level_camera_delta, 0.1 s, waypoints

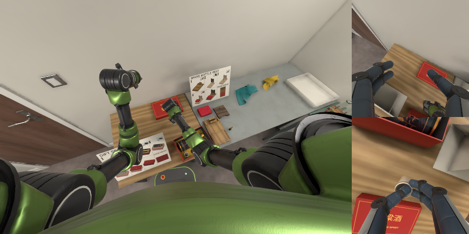R -13 850 424, -10 98 -16, -68 -19 -70, 0, tips 0 -6 144, 12 5 146, -12 7 146. L -249 486 448, -40 82 40, 71 0 71, 70, tips 0 44 145, 12 -43 146, -12 -42 147. Base. Camera 1783, 0 88 47, 100 0 0

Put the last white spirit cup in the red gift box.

R585474463489519504501t500510495i500492496m500492496 L499500499499499500501t500500500i500500500m500500500 B500500501
